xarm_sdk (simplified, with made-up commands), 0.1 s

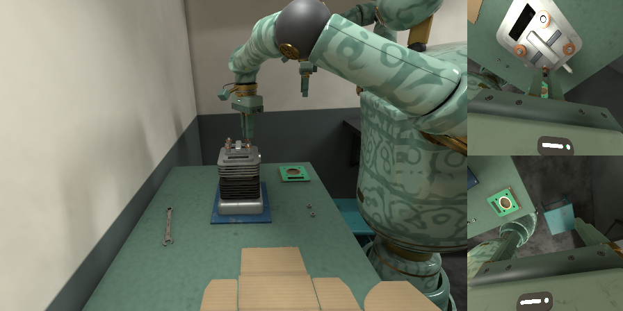R 301 -412 297, 0 0 -100, 0 -100 0, 110. L 491 -46 227, 0 -1 -100, 63 -78 0, 12. Base. Camera 380 678 458, 20 -90 -38, -98 -19 -6
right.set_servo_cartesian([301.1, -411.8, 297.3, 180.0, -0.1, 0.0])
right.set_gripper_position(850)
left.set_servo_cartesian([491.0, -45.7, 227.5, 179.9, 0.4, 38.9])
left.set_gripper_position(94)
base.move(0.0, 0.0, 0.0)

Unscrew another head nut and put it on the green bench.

right.set_servo_cartesian([301.1, -411.6, 297.3, 179.9, -0.1, 0.0])
left.set_servo_cartesian([491.2, -44.8, 227.8, 180.4, 0.1, 68.2])
left.set_gripper_position(1)
